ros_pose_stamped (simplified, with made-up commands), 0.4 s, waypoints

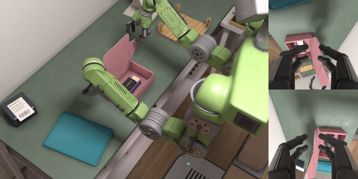R 614 -186 232, 27 11 -96, -96 -1 -27, 30, tips 19 -23 146, 18 23 147, -18 23 147, -18 -23 147. L 583 130 209, 26 -41 -87, 96 0 28, 28, tips 19 23 146, 18 -21 146, -18 -21 146, -18 21 146. Base. Camera -34 810 1365, 33 -51 -80, -82 -57 3
right_pose: {position: {x: 0.6140, y: -0.1863, z: 0.2316}, orientation: {x: -0.706, y: 0.693, z: -0.059, w: 0.133}}
right_gripper: {position: 0.0297}
right_thumb: {thumb_x: 0.0186, thumb_y: -0.0230, thumb_z: 0.1461}
right_index: {index_x: 0.0184, index_y: 0.0227, index_z: 0.1466}
right_middle: {middle_x: -0.0184, middle_y: 0.0226, middle_z: 0.1468}
right_ring: {ring_x: -0.0184, ring_y: -0.0231, ring_z: 0.1466}
left_pose: {position: {x: 0.5829, y: 0.1300, z: 0.2094}, orientation: {x: 0.705, y: 0.663, z: -0.049, w: 0.246}}
left_gripper: {position: 0.0277}
left_thumb: {thumb_x: 0.0185, thumb_y: 0.0229, thumb_z: 0.1459}
left_index: {index_x: 0.0184, index_y: -0.0208, index_z: 0.1457}
left_middle: {middle_x: -0.0184, middle_y: -0.0213, middle_z: 0.1457}
left_ring: {ring_x: -0.0184, ring_y: 0.0214, ring_z: 0.1455}
base: {forward: 0.0000, left: 0.0000, turn_left: 0.000}

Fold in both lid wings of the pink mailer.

right_pose: {position: {x: 0.6144, y: -0.1870, z: 0.2308}, orientation: {x: -0.706, y: 0.692, z: -0.062, w: 0.138}}
right_gripper: {position: 0.0299}
right_thumb: {thumb_x: 0.0186, thumb_y: -0.0232, thumb_z: 0.1462}
right_index: {index_x: 0.0184, index_y: 0.0232, index_z: 0.1462}
right_middle: {middle_x: -0.0184, middle_y: 0.0227, middle_z: 0.1468}
right_ring: {ring_x: -0.0184, ring_y: -0.0233, ring_z: 0.1463}
left_pose: {position: {x: 0.6119, y: 0.1419, z: 0.2079}, orientation: {x: 0.703, y: 0.657, z: -0.051, w: 0.267}}
left_gripper: {position: 0.0295}
left_thumb: {thumb_x: 0.0185, thumb_y: 0.0225, thumb_z: 0.1469}
left_index: {index_x: 0.0184, index_y: -0.0235, index_z: 0.1466}
left_middle: {middle_x: -0.0184, middle_y: -0.0229, middle_z: 0.1466}
left_ring: {ring_x: -0.0184, ring_y: 0.0232, ring_z: 0.1464}
base: {forward: -0.0001, left: 0.0000, turn_left: 0.000}
